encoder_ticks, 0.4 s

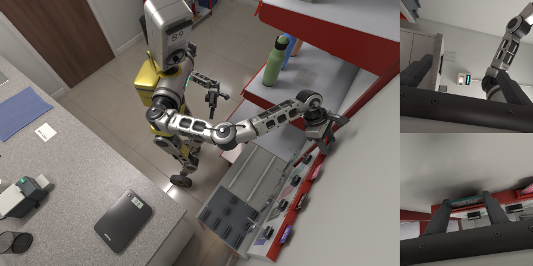R joints 102 18 -81 50 56 -82 -125, 703 -222 1192, 61 -28 -74, -42 -91 0, 54. L joints -26 27 -16 130 -70 55 3, 224 11 989, 9 -99 12, -1 12 99, 110. Torso joints 447. Base. Camera 346 -629 1843, -15 49 -86, 97 22 -5
3208,2253,1123,2614,2683,1112,621,54,1756,2357,1863,3529,1255,2678,2080,110,447,0,0,2048

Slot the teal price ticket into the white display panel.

3209,2251,1122,2612,2683,1111,620,65,1755,2357,1863,3529,1255,2678,2080,110,447,0,0,2048
